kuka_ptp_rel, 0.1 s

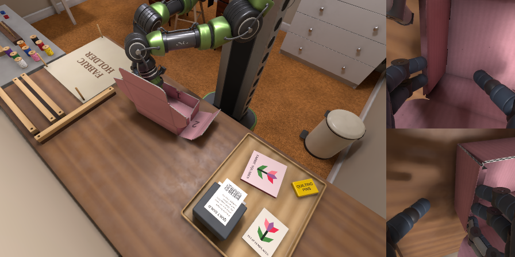R joints -10 -9 108 -24 -81 -82, 472 -156 82, 29 34 -90, -21 94 28, 51, tips 0 -33 145, 12 37 147, -12 32 147. L joints -33 25 66 -17 -103 -53, 532 -72 74, 6 -32 -95, -10 94 -32, 54, tips 0 36 145, 12 -36 146, -12 -35 146. Torso joints 739. Base. Camera 824 407 690, -41 -34 -84, -65 76 1

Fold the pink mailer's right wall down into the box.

R: PTP_REL {A1 -0.06, A2 -0.04, A3 1.22, A4 0.16, A5 -0.97, A6 -0.52}
R: GRIP(28.1)
R: SET_thumb({thumb_x 0.0, thumb_y 2.7, thumb_z 0.1})
R: SET_middle({middle_x 0.0, middle_y -2.4, middle_z 0.1})
L: PTP_REL {A1 -0.03, A2 -0.13, A3 0.23, A4 -0.01, A5 -0.08, A6 0.01}
L: GRIP(41.3)
